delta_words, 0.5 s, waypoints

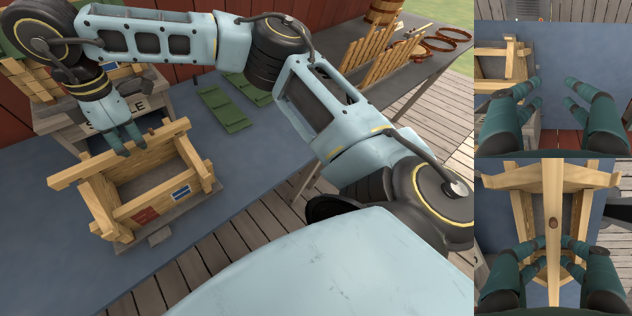R -232 317 264, 0 100 0, 58 0 -81, 15, tips 18 -15 129, 19 16 130, -19 16 130, -19 -15 129. L -421 228 79, 1 100 0, -80 1 -60, 33, tips 19 25 131, 19 -24 131, -19 -25 131, -19 24 131. Base. Camera 1338, 0 81 58, 100 0 0

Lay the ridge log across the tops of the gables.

R right 2 away 2 tipaway 0 close 15t500523488i500461472m500461472r500538475 L right 1 open 1t500500500i500500500m500500500r500500500 B500500500
